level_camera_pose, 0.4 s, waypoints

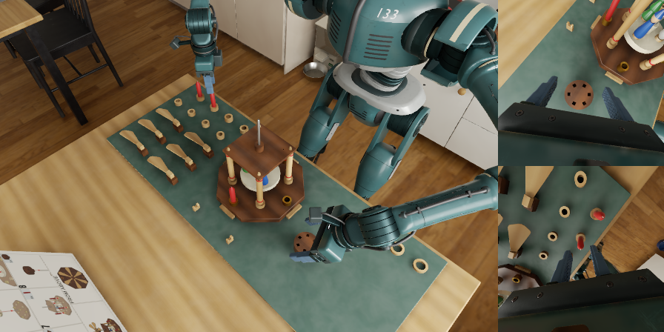R -149 725 866, 1 100 0, 2 0 100, 34. L 90 764 375, -56 78 28, 44 -1 90, 85. Base. Camera 833, -4 79 61, 100 5 0
R463681467501600500502500600034 L522691344444578528544499590085 B500500500

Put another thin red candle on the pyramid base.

R463690466500600500501500600034
